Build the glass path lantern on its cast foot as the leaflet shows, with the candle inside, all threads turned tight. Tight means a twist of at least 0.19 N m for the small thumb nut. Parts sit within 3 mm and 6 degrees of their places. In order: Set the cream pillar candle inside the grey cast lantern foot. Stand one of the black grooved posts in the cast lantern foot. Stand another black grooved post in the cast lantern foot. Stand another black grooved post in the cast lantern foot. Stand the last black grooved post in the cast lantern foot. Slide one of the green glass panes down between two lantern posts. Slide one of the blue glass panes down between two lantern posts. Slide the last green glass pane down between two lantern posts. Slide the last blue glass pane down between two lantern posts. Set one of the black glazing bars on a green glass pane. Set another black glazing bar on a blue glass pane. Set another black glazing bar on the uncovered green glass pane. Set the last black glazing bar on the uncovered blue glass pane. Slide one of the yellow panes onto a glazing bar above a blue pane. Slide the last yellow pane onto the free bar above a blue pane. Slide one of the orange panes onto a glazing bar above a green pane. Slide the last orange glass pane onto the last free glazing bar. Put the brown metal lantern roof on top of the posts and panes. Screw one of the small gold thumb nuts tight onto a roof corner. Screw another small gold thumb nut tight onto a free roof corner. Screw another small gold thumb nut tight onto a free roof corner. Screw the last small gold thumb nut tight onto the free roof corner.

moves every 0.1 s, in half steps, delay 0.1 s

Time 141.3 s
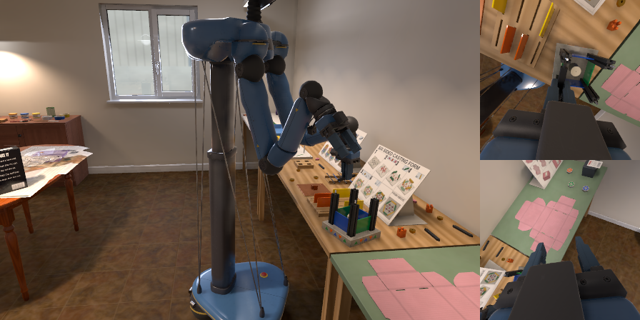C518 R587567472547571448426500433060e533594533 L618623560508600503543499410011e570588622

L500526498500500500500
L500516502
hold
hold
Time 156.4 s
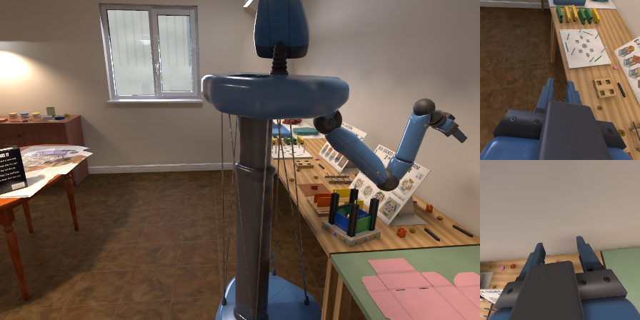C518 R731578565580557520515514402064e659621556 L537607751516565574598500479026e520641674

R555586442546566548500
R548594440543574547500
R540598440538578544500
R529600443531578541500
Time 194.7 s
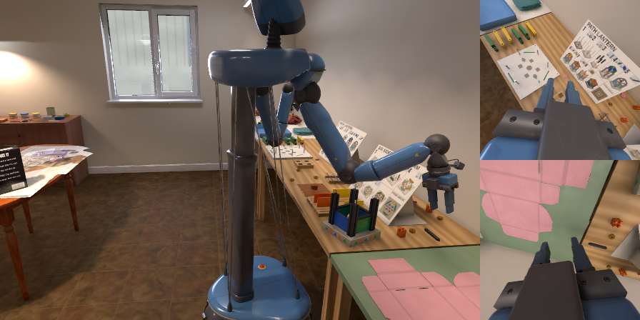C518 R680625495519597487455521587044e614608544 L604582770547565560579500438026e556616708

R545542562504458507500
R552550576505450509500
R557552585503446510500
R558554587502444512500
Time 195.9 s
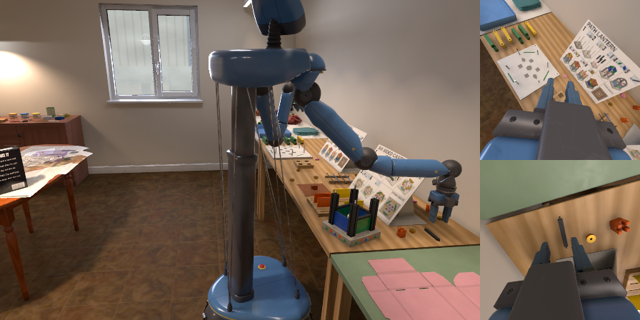C518 R712662540500600500400500494044e634599560 L604582770547565560579500438026e556616708

R500528500
R500514500
R500504500
hold
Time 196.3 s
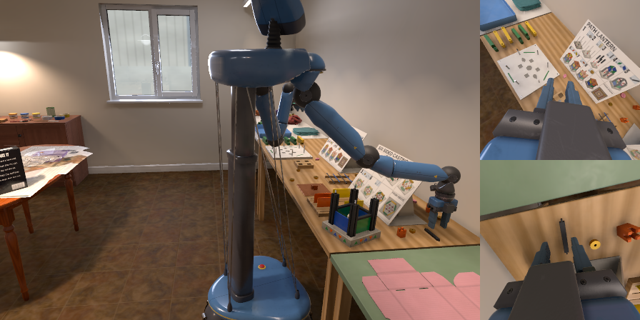C518 R712668540499600500400499490044e636597560 L604582770547565560579500438026e556616708

hold
hold
R498510504
R497522508500502500500
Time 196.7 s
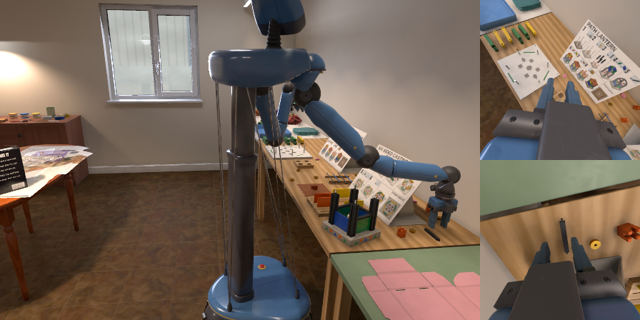C518 R712668540500600500400500491044e636597560 L604582770547565560579500438026e556616708

R498536507
R500544503
R498536501
R500522500500502497460
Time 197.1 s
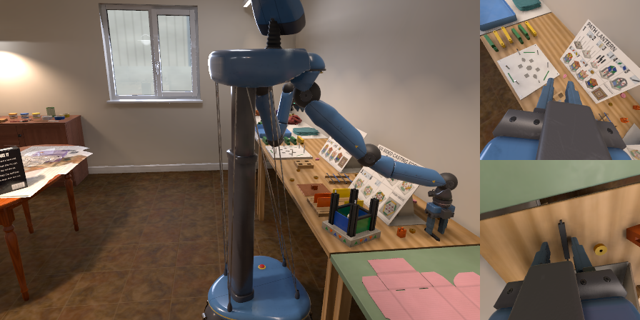C518 R711677541499600500400499491044e637595560 L604582770547565560579500438026e556616708

R500510500500502497460
R500504500500500500460
hold
R500500500500500500461
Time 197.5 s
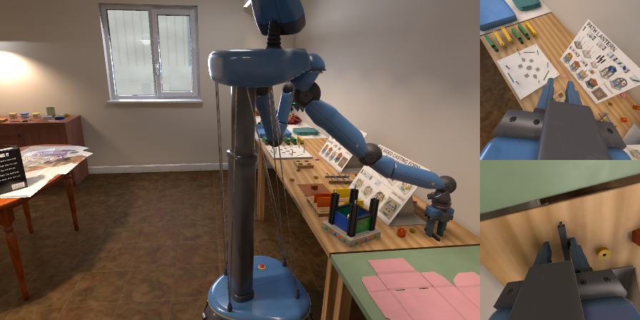C518 R712679541500600500400500492032e638594560 L604582770547565560579500438026e556616708

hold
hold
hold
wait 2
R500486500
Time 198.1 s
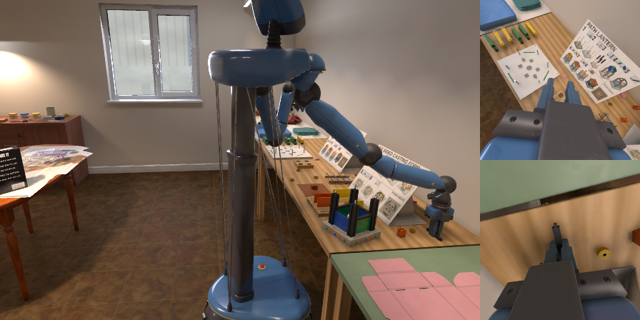C518 R711679541500600500400500492011e638594560 L604582770547565560579500438026e556616708

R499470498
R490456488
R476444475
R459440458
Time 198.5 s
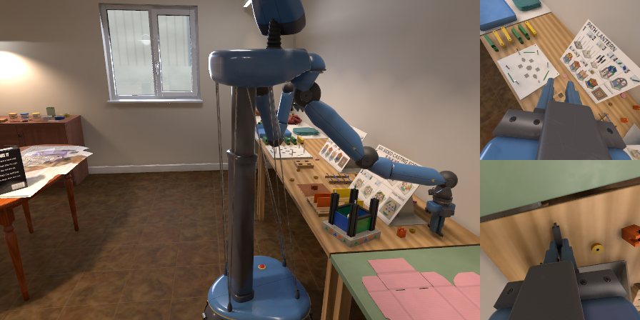C518 R711673540500600500400500492012e635598560 L604582770547565560579500438026e556616708

R447440440
R439446431
R437452430
R443460436
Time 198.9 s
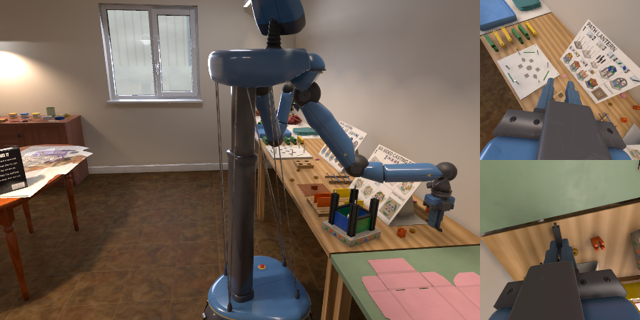C518 R698659527501600500400501492011e625606557 L604582770547565560579500438026e556616708

R452468447
R467478465
R482488479
R491494489
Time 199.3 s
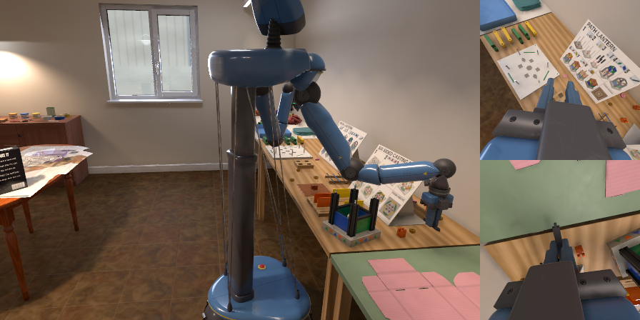C518 R689652517500600500400500492011e619608553 L604582770547565560579500438026e556616708

hold
hold
hold
R500496500 L500496500
R500486500e502486499 L500486500e500486500
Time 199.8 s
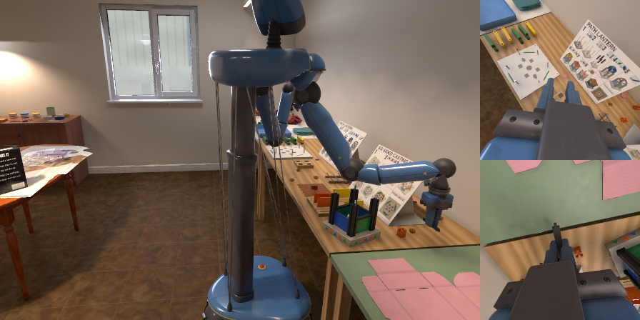C518 R688652516500600500400500492011e619608552 L604582770547565560579500438026e556616708

R500470500e500470500 L500472500e499470498
R500458500e502460499 L497458500e500460500
R500450500e502458499 L497450500e506454508
R500450500e502458499 L500450500e506456508
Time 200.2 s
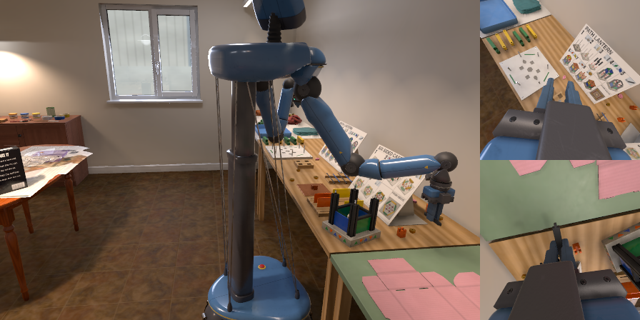C518 R688645516500600500400500492011e619603552 L604574770547565560579500438026e556611709

R500458500e500460500 L500458500e501458502
R500462500e500460500 L500462500e499462498
R500460500e500460500 L500460500e500460500
R500460500e500460500 L500460500e500460500
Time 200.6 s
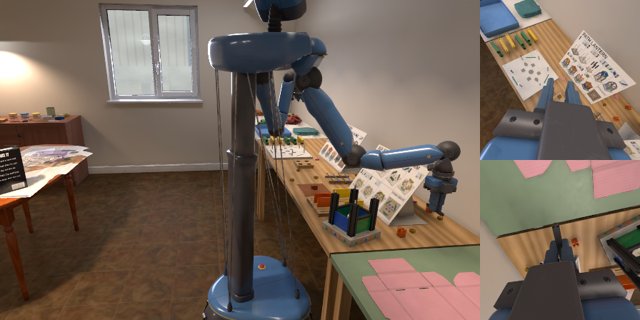C518 R689635516500600500400500492011e619594552 L604565770547565560579500438026e557601710

R499460498e500460500 L500460500e499460498
R497460500e500460500 L500460500e499460498
R498460501e500460500 L498460501e499460498
R500468500e498460501 L498466501e495464494
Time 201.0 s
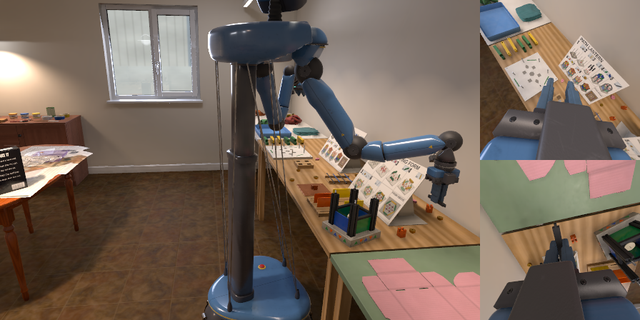C518 R688626516500600500400500492011e619585552 L604556770547565560579500438026e557592710

R500478500e498468501 L500478500e491472489
hold
hold
hold
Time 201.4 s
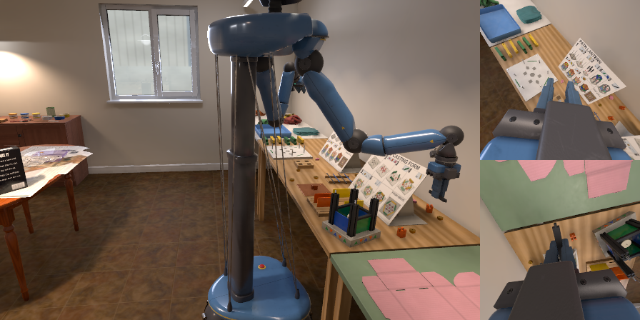C518 R688622516500600500400500492011e619578552 L604552770547565560579500438026e555586708

L500498500
hold
B500501500
B499506498
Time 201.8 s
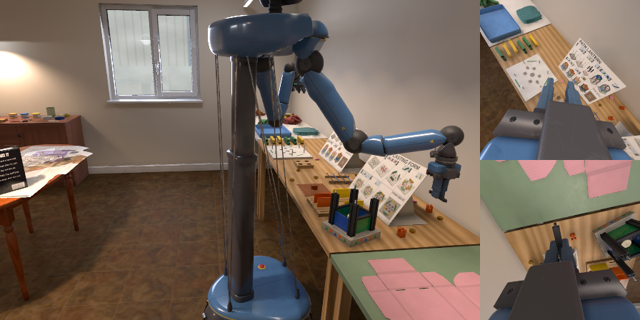C518 R688622516500600500400500492011e619578552 L604552770547565560579500438026e556586708

B498514495
B498523492
B497531490
B496538488
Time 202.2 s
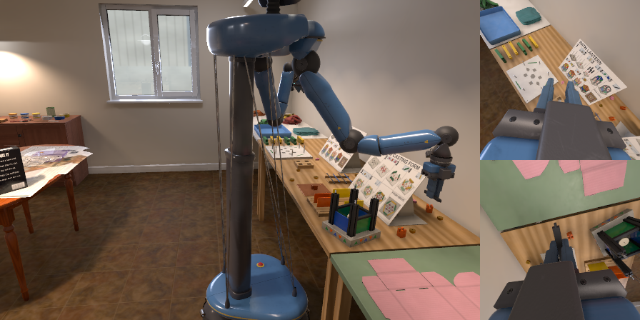C518 R685623518500600501400500494011e615578556 L604551773548565560578500437026e554586713

B495544486
B495549485
B494552483
B494554482
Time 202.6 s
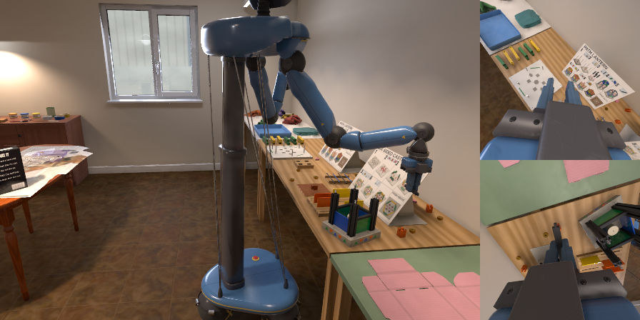C518 R669622531500600500400500498011e603578570 L601552790551565557575500434026e549586729

B495554482
B495554483
B495551484
B495548484
